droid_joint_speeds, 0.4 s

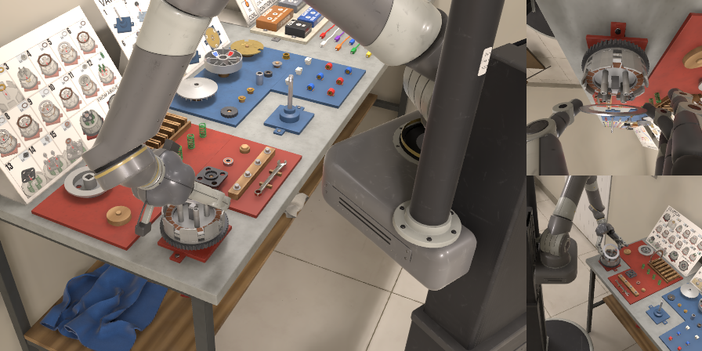R joints -67 44 -4 111 -57 68 46, 378 288 120, 34 -58 -74, 87 50 1, 104, tips 0 -66 176, 30 98 176, 0 61 178, -30 103 173. Torso joints 873. Base. Camera -438 689 862, 65 -45 -61, -57 -82 1

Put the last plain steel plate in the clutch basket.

[0.01, 0.10, 0.00, -0.02, 0.00, -0.09, 0.09, 0.42, 0.000, 0.000, 0.000, 0.000, 0.000, 0.000, 0.000, 0.000, 0.000, 0.000, 0.000, 0.000, 0.000, 0.000, 0.000, 0.000]
